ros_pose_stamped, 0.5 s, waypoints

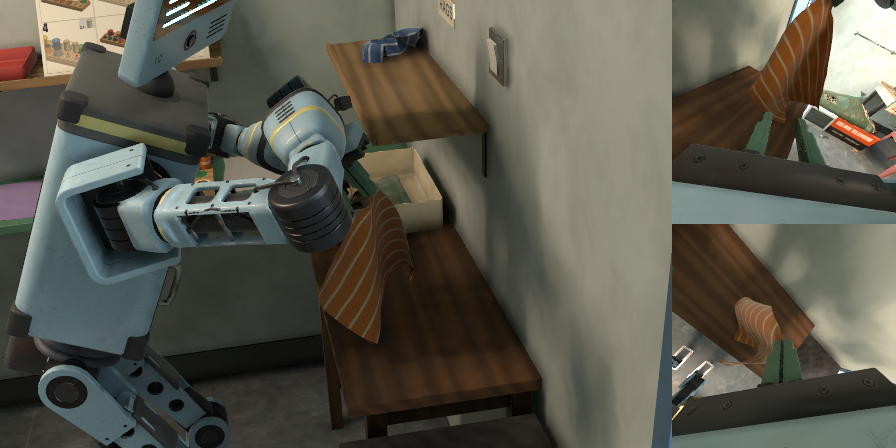R 449 -135 324, 55 1 -84, 73 -49 48, 2. L 418 88 174, 23 -92 -32, -95 -29 15, 33. Base. Camera 252 -1578 994, 8 89 -45, 99 -13 -8
right_pose: {position: {x: 0.4490, y: -0.1354, z: 0.3235}, orientation: {x: 0.827, y: 0.484, z: 0.248, w: 0.142}}
right_gripper: {position: 0.0019}
left_pose: {position: {x: 0.4181, y: 0.0879, z: 0.1738}, orientation: {x: 0.678, y: -0.451, z: 0.428, w: 0.393}}
left_gripper: {position: 0.0327}
base: {forward: 0.0000, left: 0.0000, turn_left: 0.000}

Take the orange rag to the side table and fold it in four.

right_pose: {position: {x: 0.4706, y: -0.1403, z: 0.3655}, orientation: {x: 0.779, y: 0.535, z: 0.270, w: 0.185}}
right_gripper: {position: 0.0008}
left_pose: {position: {x: 0.4208, y: 0.0471, z: 0.1678}, orientation: {x: 0.615, y: -0.500, z: 0.469, w: 0.391}}
base: {forward: 0.0000, left: -0.0004, turn_left: 0.000}
